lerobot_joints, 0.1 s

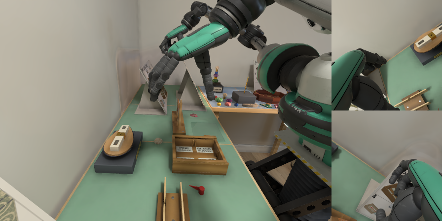R joints 5 113 29 105 103 -71 26, 499 -357 338, 0 0 -100, 100 0 0, 33, tips 16 13 112, 16 77 109, 6 44 74, -10 40 66, -21 39 60. L joints 106 44 -63 117 71 -103 66, 480 108 303, 1 0 -100, -100 0 -1, 96, tips 15 12 123, 21 -106 124, 4 -106 125, -13 -107 122, -28 -104 102. Torso joints 199. Camera 510 427 406, 2 -91 -41, -100 -3 3
{"right_j1.pos": 5.1, "right_j2.pos": 113.2, "right_j3.pos": 28.8, "right_j4.pos": 104.6, "right_j5.pos": 103.2, "right_j6.pos": -70.9, "right_j7.pos": 26.1, "right_grip.pos": 34, "right_thumb_x.pos": 15.7, "right_thumb_y.pos": 12.8, "right_thumb_z.pos": 112.3, "right_index_x.pos": 16.2, "right_index_y.pos": 77.3, "right_index_z.pos": 108.9, "right_middle_x.pos": 6.2, "right_middle_y.pos": 43.7, "right_middle_z.pos": 74.2, "right_ring_x.pos": -10.1, "right_ring_y.pos": 39.7, "right_ring_z.pos": 66.4, "right_little_x.pos": -21.0, "right_little_y.pos": 39.2, "right_little_z.pos": 59.6, "left_j1.pos": 105.9, "left_j2.pos": 43.9, "left_j3.pos": -62.7, "left_j4.pos": 117.1, "left_j5.pos": 71.4, "left_j6.pos": -103.1, "left_j7.pos": 65.7, "left_grip.pos": 100, "left_thumb_x.pos": 15.1, "left_thumb_y.pos": 12.0, "left_thumb_z.pos": 123.1, "left_index_x.pos": 21.1, "left_index_y.pos": -105.7, "left_index_z.pos": 124.2, "left_middle_x.pos": 4.0, "left_middle_y.pos": -106.2, "left_middle_z.pos": 125.3, "left_ring_x.pos": -12.5, "left_ring_y.pos": -106.9, "left_ring_z.pos": 121.6, "left_little_x.pos": -28.1, "left_little_y.pos": -104.4, "left_little_z.pos": 102.2, "t1.pos": 198.8}

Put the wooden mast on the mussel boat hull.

{"right_j1.pos": 5.0, "right_j2.pos": 113.2, "right_j3.pos": 28.8, "right_j4.pos": 104.7, "right_j5.pos": 103.1, "right_j6.pos": -70.9, "right_j7.pos": 26.2, "right_grip.pos": 22, "right_thumb_x.pos": 16.7, "right_thumb_y.pos": 23.8, "right_thumb_z.pos": 106.3, "right_index_x.pos": 16.2, "right_index_y.pos": 72.3, "right_index_z.pos": 107.9, "right_middle_x.pos": 6.3, "right_middle_y.pos": 43.5, "right_middle_z.pos": 74.8, "right_ring_x.pos": -10.6, "right_ring_y.pos": 39.7, "right_ring_z.pos": 67.1, "right_little_x.pos": -20.7, "right_little_y.pos": 39.2, "right_little_z.pos": 59.4, "left_j1.pos": 105.9, "left_j2.pos": 51.4, "left_j3.pos": -60.6, "left_j4.pos": 123.7, "left_j5.pos": 76.0, "left_j6.pos": -103.5, "left_j7.pos": 65.7, "left_grip.pos": 100, "left_thumb_x.pos": 15.1, "left_thumb_y.pos": 12.0, "left_thumb_z.pos": 123.1, "left_index_x.pos": 21.1, "left_index_y.pos": -105.7, "left_index_z.pos": 124.2, "left_middle_x.pos": 4.0, "left_middle_y.pos": -106.2, "left_middle_z.pos": 125.3, "left_ring_x.pos": -12.5, "left_ring_y.pos": -106.9, "left_ring_z.pos": 121.6, "left_little_x.pos": -28.1, "left_little_y.pos": -104.4, "left_little_z.pos": 102.2, "t1.pos": 199.1}
